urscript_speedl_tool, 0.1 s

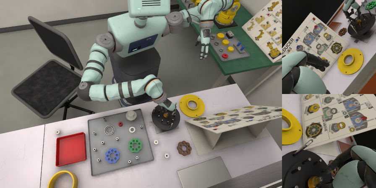R 137 716 311, -1 100 -6, 86 -2 -50, 12, tips 12 22 104, 13 57 105, 6 36 59. L 315 591 612, 0 100 0, -12 0 99, 81, tips 13 10 103, 18 -89 104, 3 -90 105. Base. Camera 832, 0 86 50, 100 -1 0

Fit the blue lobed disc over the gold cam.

speedl(in_tool([-0.003, -0.002, -0.114, 0.00, 0.00, 0.00]), a=5) # right
rq_move(216) # right
set_thumb([0.000, 0.000, 0.000]) # right
set_index([0.000, 0.000, 0.000]) # right
set_middle([0.000, 0.000, 0.000]) # right
speedl(in_tool([0.000, 0.000, 0.000, 0.00, 0.00, 0.00]), a=5) # left
rq_move(0) # left
set_thumb([0.000, 0.000, 0.000]) # left
set_index([0.000, 0.000, 0.000]) # left
set_middle([0.000, 0.000, 0.000]) # left
set_base([0.000, 0.000, 0.00])
